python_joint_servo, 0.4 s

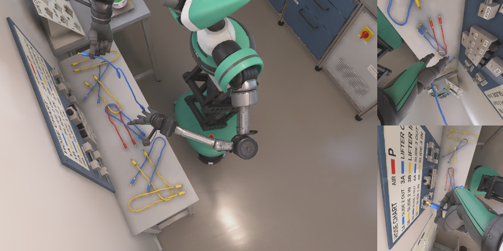R joints 128 21 -72 73 -83 97 -4, 533 9 1375, 57 71 -40, 1 -50 -87, 0, tips 19 37 106, 19 52 107, 7 45 63, -10 43 56, -22 42 51. L joints 34 54 -25 121 -87 57 -29, 486 75 1073, 37 -92 14, -5 14 99, 49, tips 69 -88 87, 34 -146 93, 6 -157 97, -23 -148 94, -50 -124 82. Torso joints 267. Base. Camera 498 672 2209, -15 -33 -93, -88 48 -2
right.servo_j([2.228, 0.364, -1.252, 1.281, -1.452, 1.689, -0.074])
right.gripper.move(0.000)
right.move_thumb(0.019, 0.037, 0.106)
right.move_index(0.019, 0.052, 0.107)
right.move_middle(0.007, 0.045, 0.063)
right.move_ring(-0.010, 0.043, 0.056)
right.move_little(-0.022, 0.042, 0.051)
left.servo_j([0.586, 0.937, -0.431, 2.105, -1.522, 0.988, -0.499])
left.gripper.move(0.049)
left.move_thumb(0.069, -0.088, 0.087)
left.move_index(0.034, -0.146, 0.093)
left.move_middle(0.006, -0.157, 0.097)
left.move_ring(-0.023, -0.148, 0.094)
left.move_little(-0.050, -0.124, 0.082)
torso.move(0.267)
base.move(0.000, 0.000, 0.000)

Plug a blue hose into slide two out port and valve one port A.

right.move_thumb(0.021, 0.058, 0.092)
right.move_index(0.024, 0.032, 0.092)
right.move_little(-0.021, 0.041, 0.052)
left.move_thumb(0.068, -0.088, 0.086)
base.move(0.000, 0.000, -0.001)
